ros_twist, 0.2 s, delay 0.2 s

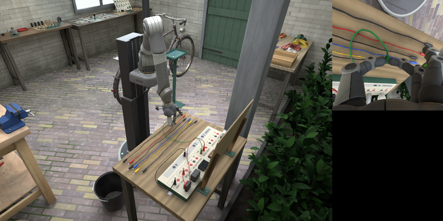R 377 -137 60, 16 19 -97, -25 96 14, 5, tips 0 -17 158, 30 99 174, 0 12 160, -30 96 176. Base. Camera 973 -1177 1039, -43 68 -59, 84 54 1

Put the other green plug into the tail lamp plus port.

twist: {linear: {x: 0.024, y: -0.027, z: 0.083}, angular: {x: -0.16, y: 0.09, z: 0.22}}
gripper: {position: 0.000}
thumb: {thumb_x: 0.000, thumb_y: 0.000, thumb_z: 0.000}
index: {index_x: 0.000, index_y: 0.000, index_z: 0.000}
middle: {middle_x: 0.000, middle_y: 0.000, middle_z: 0.000}
ring: {ring_x: 0.000, ring_y: 0.000, ring_z: 0.000}
cmd_vel: {linear: {x: 0.000, y: 0.000}, angular: {z: 0.00}}
